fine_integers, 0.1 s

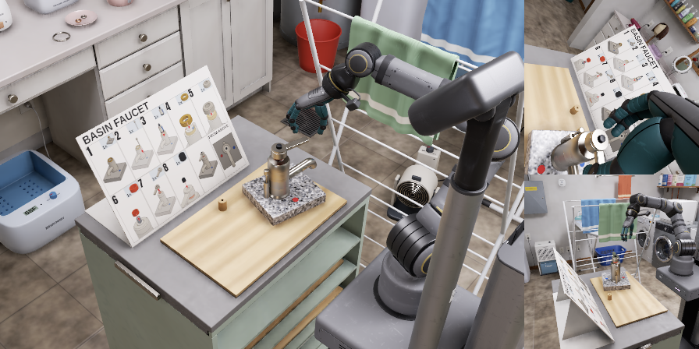R 410 -70 279, 1 0 -100, 85 53 1, 44, tips 13 12 105, 20 68 105, 5 68 105. Base. Camera -319 912 1212, 50 -56 -66, -75 -66 0
41001,-6987,27921,15258,27410,91,4351,1273,1166,10495,1978,6770,10533,538,6783,10548,0,0,0

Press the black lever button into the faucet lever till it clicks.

40826,-7014,27863,15268,27459,72,4382,1281,1146,10495,1976,6791,10534,533,6792,10543,-13,-8,-1
